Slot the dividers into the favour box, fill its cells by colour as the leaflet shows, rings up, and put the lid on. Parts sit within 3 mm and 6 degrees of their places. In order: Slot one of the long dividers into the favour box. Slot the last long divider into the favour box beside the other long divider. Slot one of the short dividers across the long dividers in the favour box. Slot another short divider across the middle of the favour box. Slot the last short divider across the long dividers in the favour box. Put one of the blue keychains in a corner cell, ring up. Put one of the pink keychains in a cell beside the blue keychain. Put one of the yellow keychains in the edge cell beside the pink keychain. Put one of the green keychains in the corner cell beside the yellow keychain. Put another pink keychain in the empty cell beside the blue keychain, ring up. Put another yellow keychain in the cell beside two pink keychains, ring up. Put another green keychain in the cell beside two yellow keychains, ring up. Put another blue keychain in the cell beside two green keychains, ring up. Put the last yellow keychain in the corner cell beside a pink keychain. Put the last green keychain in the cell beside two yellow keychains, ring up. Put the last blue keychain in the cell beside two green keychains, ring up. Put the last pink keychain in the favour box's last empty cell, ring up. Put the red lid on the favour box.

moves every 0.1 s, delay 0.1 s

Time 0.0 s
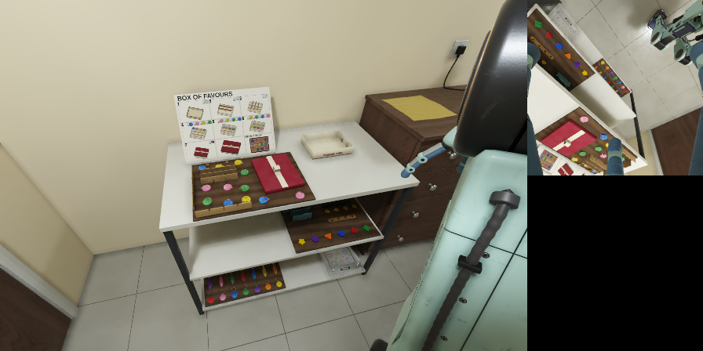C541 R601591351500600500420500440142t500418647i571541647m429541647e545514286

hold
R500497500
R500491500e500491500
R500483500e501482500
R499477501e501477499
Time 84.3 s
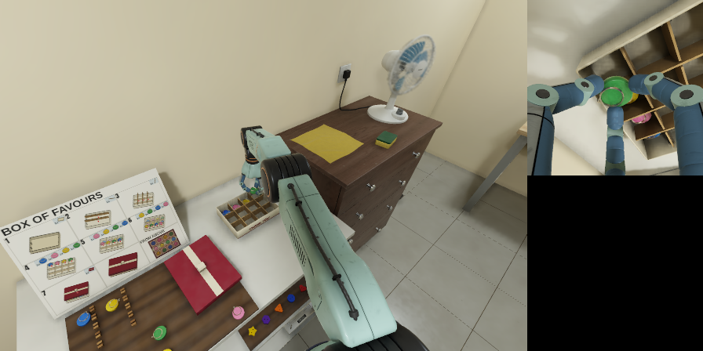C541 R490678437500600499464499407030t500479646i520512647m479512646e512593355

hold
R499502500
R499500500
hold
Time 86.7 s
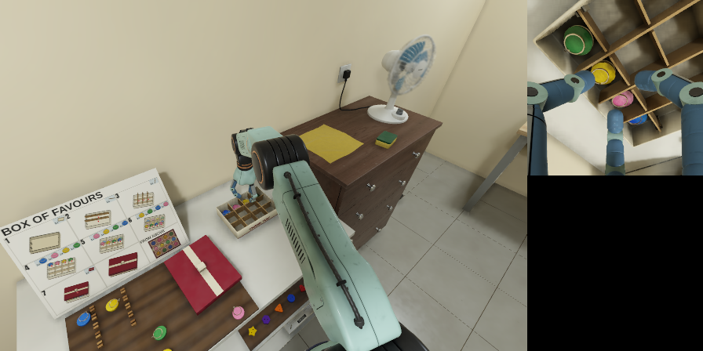C541 R480677423500600501457500410045t500469647i526515646m474515646e506575350

R460500439499508500500
R460500439499508500500
R460500439499508500500
R460500440499508500500
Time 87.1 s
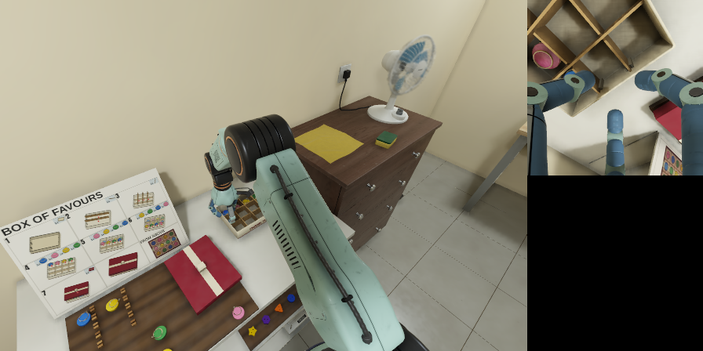C541 R463677397500600501446501416045t500469647i526515646m474515646e496560337

R459500440499509500500
R460500440499509500500
R461500441500508500500
R460500440500508500500
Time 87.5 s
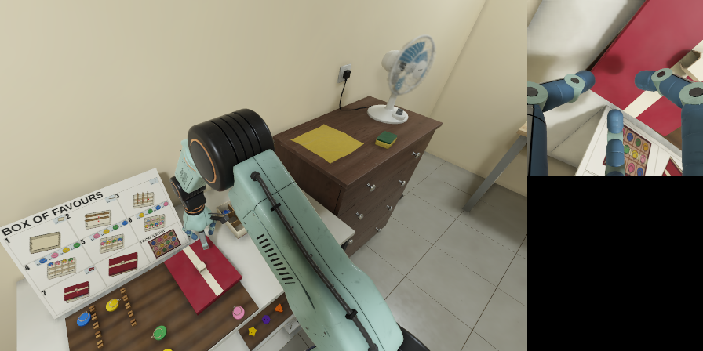C541 R445677371501600501436501423045t500469647i526515646m474515646e486553325

R460500440499508501500
R459500440499508501500
R460499441499509500500
R460500440499509500500
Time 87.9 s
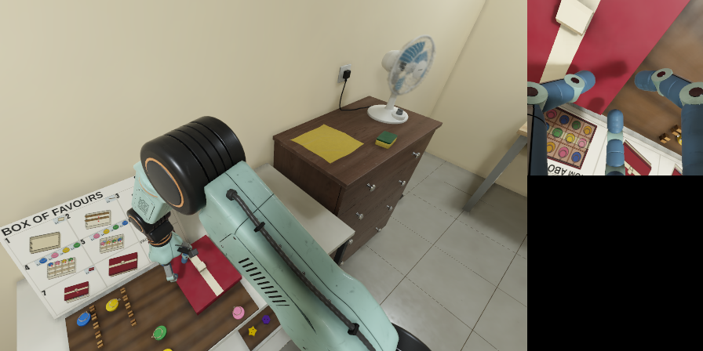C541 R428677344500600501427501432045t500469647i526515646m474515646e476550311

R459500440499508500500
R459500441499508501500
R460501441499508501500
R462503442500508500500
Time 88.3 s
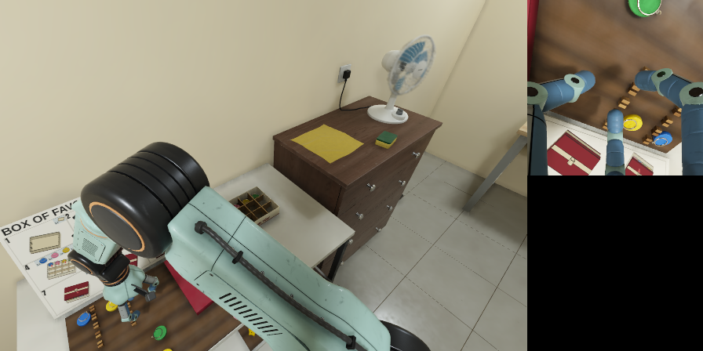C541 R410677318500600500419501442045t500469647i526515646m474515646e467551297

R467511450500507500500
R472518458499506501500
R481519472499504501500
R489516484500503501500
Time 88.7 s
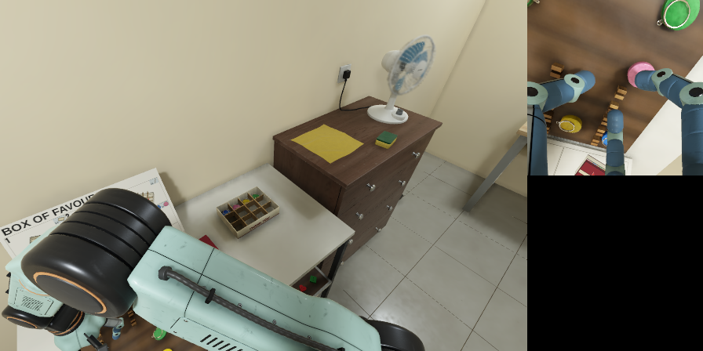C541 R396681296501600500413501451045t500469647i526515646m474515646e458559285

R495509493
R498503498
hold
hold
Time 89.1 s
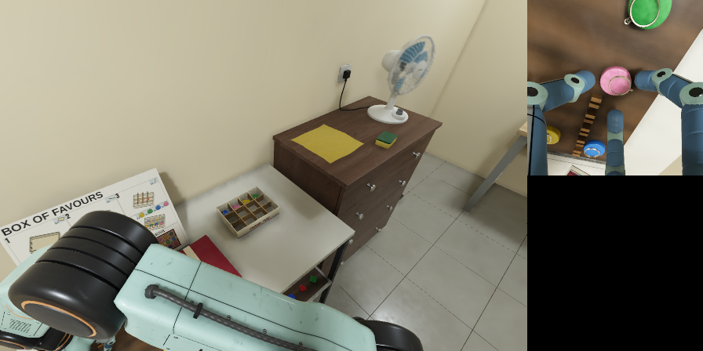C541 R392685291500600501412500453045t500469647i526515646m474515646e455563283

hold
R501508500500501500500t500505500i496498500m504498500
R502516500500502500500
R501512500t500505500m504498500
R501504500500501500500t500505500i496498500m504498500
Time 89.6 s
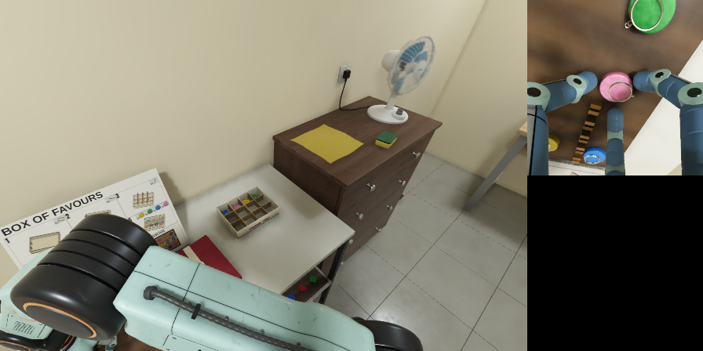C541 R393688291500600500411500455039t500473647i524514646m476514646e454565283

Rt500505500m504498500
Rt500505500i497498500m504497500
Rt500505500i497498500m504497500
R499502499t500502499i499499499m501499499
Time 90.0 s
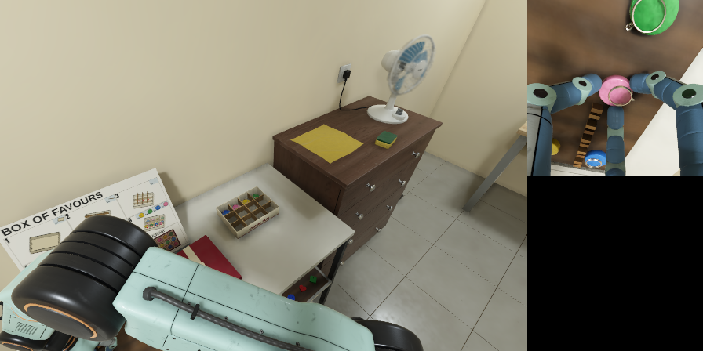C541 R393689291500600501410500455032t500477647i521512646m480512647e454565283

R500495500t500505498i495497498m505497498
R502486502499501500500
R507475510499504500500t500506498i494496498m506496498
R513470521500507500500t500505498
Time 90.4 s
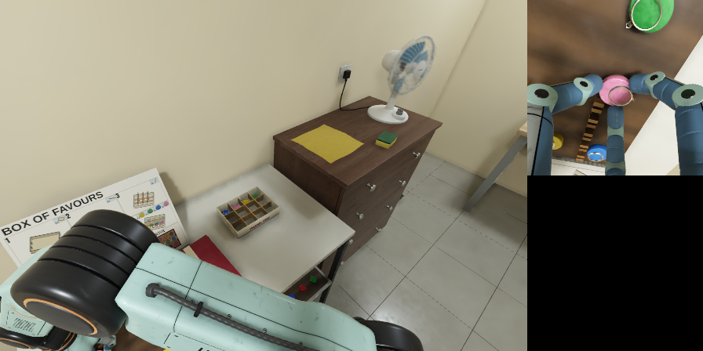C541 R394685292500600500410500457030t500478647i520512646m480512646e455563283

R522479534500511500500
R530490544500515500500
R535497553500519499500
R538499558500520499500
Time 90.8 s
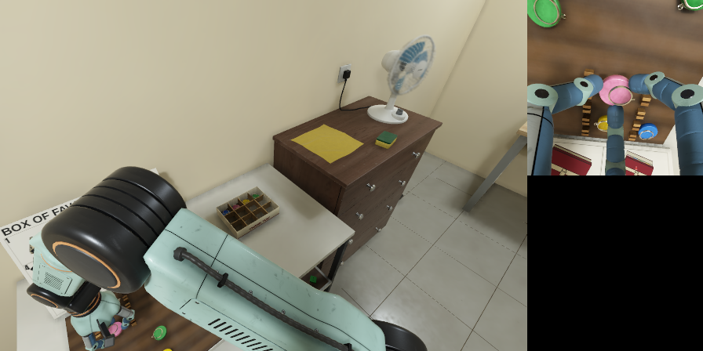C541 R405677308500600500403500475030t500478647i520512646m481512647e462554291

R540500560500521500500
R541500560501521500500
R541500560501521499500
R540500561500521499500
